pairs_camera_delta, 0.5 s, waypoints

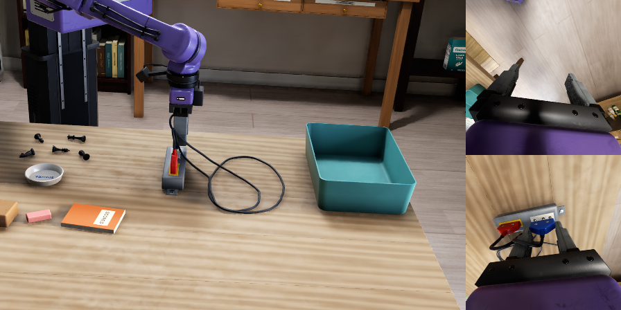R -116 -46 1505, -7 88 46, 0 -47 89, 47. L 220 -493 1933, -7 89 46, 66 -31 69, 94. Camera 736, 7 -89 -46

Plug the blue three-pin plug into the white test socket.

R: position x=+0 y=+6 z=+3 rotation rx=-0.4 ry=+0.1 rz=-0.3 grip=-17 | L: position x=+0 y=+0 z=+0
